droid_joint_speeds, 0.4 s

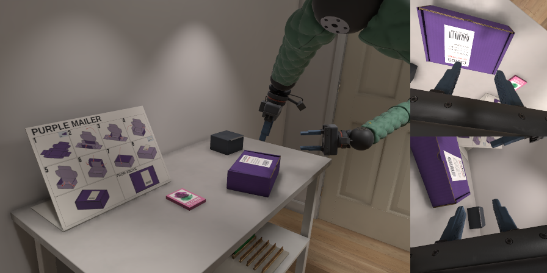R joints 65 59 -89 131 -20 -49 4, 726 -144 968, 91 40 -12, 12 3 99, 48. L joints 118 24 -124 100 -80 63 81, 816 38 1019, 20 4 -98, -20 98 0, 60. Torso joints 652. Base. Camera 430 1051 1347, 50 -81 -31, -84 -54 4

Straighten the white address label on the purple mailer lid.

done
